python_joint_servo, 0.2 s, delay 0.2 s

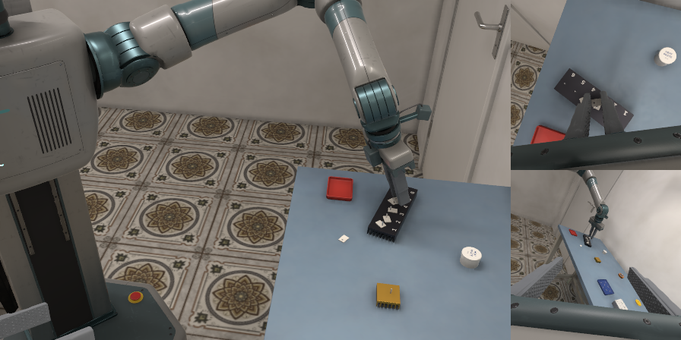R joints 50 29 -17 94 -67 86 -71, 614 -102 265, -9 97 -22, 88 18 43, 128. L joints -32 111 11 107 79 -66 -77, 512 640 62, 12 33 -94, 94 -33 1, 19. Torso joints 619. Camera 1089 -145 792, -67 46 -58, 57 82 0
right.servo_j([0.875, 0.499, -0.301, 1.636, -1.164, 1.501, -1.240])
right.gripper.move(0.128)
left.servo_j([-0.566, 1.937, 0.191, 1.862, 1.375, -1.144, -1.350])
left.gripper.move(0.019)
torso.move(0.619)

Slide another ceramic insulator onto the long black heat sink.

right.servo_j([0.878, 0.499, -0.301, 1.632, -1.164, 1.502, -1.240])
left.servo_j([-0.189, 1.713, -0.046, 1.907, 1.248, -1.237, -1.679])
left.gripper.move(0.000)
torso.move(0.618)
